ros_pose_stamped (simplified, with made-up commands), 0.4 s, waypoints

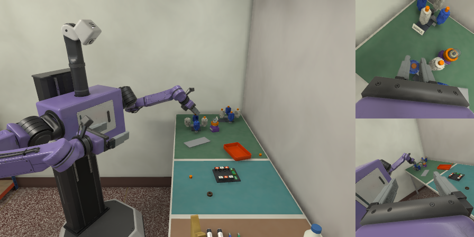R 363 -120 307, -3 100 -7, 99 2 -12, 94. L 288 659 98, 33 58 -74, 87 -50 0, 26. Camera 948 -638 667, -49 78 -39, 85 52 -1
right_pose: {position: {x: 0.3626, y: -0.1203, z: 0.3070}, orientation: {x: -0.540, y: -0.493, z: -0.444, w: 0.518}}
right_gripper: {position: 0.0940}
left_pose: {position: {x: 0.2882, y: 0.6589, z: 0.0984}, orientation: {x: -0.807, y: -0.468, z: -0.311, w: 0.181}}
left_gripper: {position: 0.0262}

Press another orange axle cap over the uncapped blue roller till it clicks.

right_pose: {position: {x: 0.3626, y: -0.1204, z: 0.3069}, orientation: {x: -0.540, y: -0.493, z: -0.444, w: 0.518}}
left_pose: {position: {x: 0.3126, y: 0.6500, z: 0.1402}, orientation: {x: -0.815, y: -0.455, z: -0.314, w: 0.175}}
